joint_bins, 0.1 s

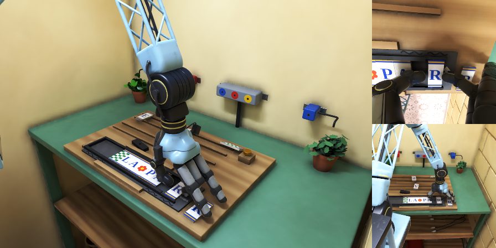R joints -6 42 -35 127 55 24 0, 528 -217 854, 1 -5 -100, 29 -96 6, 35, tips 0 -30 158, 30 119 162, 0 27 161, -30 116 164. Torso joints 541. Camera 231 -704 1330, 49 75 -45, 84 -55 1

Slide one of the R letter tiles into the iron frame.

125 126 130 132 130 125 129 59 128 128 128 128 128 127 128 128 128 128 129 127 128
